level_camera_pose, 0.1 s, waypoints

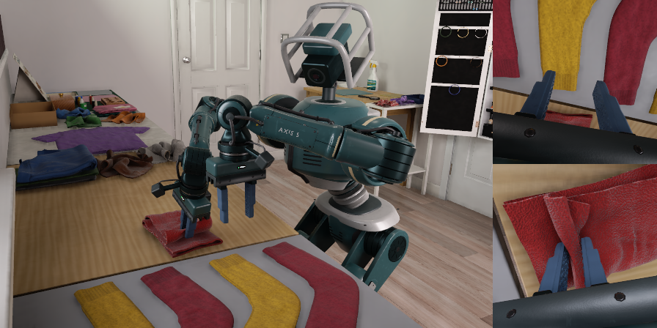R -145 500 1025, -17 95 26, -53 -31 79, 17. L -16 373 842, 2 100 -1, -89 1 -46, 46. Base. Camera 1337, 0 30 95, 100 -1 0
R464625506483595526447469579017 L496593461502600499411501454046 B500500500

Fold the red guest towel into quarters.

R464624506482595526446468578033 B500501500
